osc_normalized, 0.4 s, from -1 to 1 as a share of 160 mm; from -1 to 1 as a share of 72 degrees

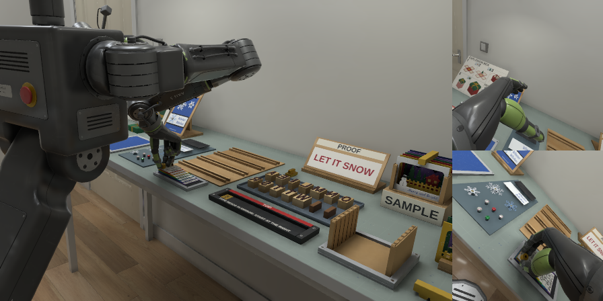R 337 -32 862, 0 0 -100, 100 -2 0, 15, tips 15 32 125, 24 62 125, 6 61 125, -10 40 66, -21 39 59. L 495 152 1175, 51 -69 -51, -86 -43 -26, 96, tips 15 12 123, 21 -106 124, 4 -106 125, -13 -107 122, -28 -104 102. Base. Camera -461 -714 1229, 83 48 -30, 51 -86 4

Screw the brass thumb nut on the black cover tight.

[0.000, 0.000, 0.000, 0.000, 0.000, 0.000, 0.84, 0.000, 0.004, -0.002, -0.002, -0.021, 0.001, 0.000, -0.008, -0.001, 0.000, 0.000, 0.000, 0.000, 0.000, 0.000, 0.000, 0.000, 0.000, 0.000, 0.000, 0.000, -1.00, 0.000, 0.000, 0.000, 0.000, 0.000, 0.000, 0.000, 0.000, 0.000, 0.000, 0.000, 0.000, 0.000, 0.000, 0.000, 0.000, 0.000, 0.000]
